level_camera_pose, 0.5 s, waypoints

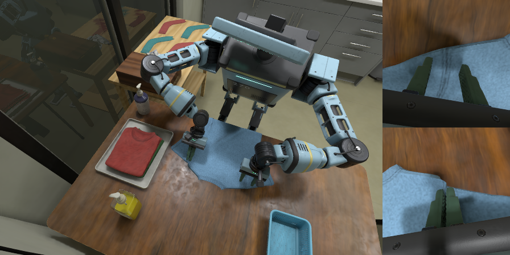R 23 846 405, -23 79 -57, -93 -1 36, 3. L 284 838 292, -8 98 -16, -93 -1 38, 42. Base. Camera 871, 3 82 57, 100 -4 0
R506711351477579443407499536003 L571709323492598484407499538042 B500500500

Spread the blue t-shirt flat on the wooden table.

R506711351477579443407499536000 L572712322492598484408499539042
